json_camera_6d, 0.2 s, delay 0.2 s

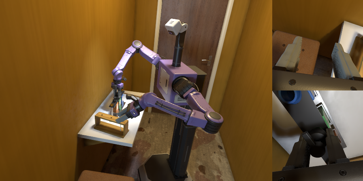R -162 46 1596, -5 90 43, 85 26 -45, 32. L -98 156 1065, -82 51 27, 4 -42 91, 56. Base. Camera 879, 5 -90 -43
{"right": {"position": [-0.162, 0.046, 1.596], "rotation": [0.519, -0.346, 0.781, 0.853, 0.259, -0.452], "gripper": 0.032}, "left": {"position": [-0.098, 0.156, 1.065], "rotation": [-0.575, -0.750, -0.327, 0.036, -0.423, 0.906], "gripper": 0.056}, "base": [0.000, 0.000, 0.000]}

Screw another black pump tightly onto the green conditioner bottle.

{"right": {"position": [-0.162, 0.047, 1.596], "rotation": [0.514, -0.348, 0.784, 0.857, 0.257, -0.447], "gripper": 0.074}, "left": {"position": [-0.098, 0.156, 1.065], "rotation": [-0.576, -0.750, -0.327, 0.036, -0.423, 0.906], "gripper": 0.056}, "base": [0.000, 0.000, 0.000]}
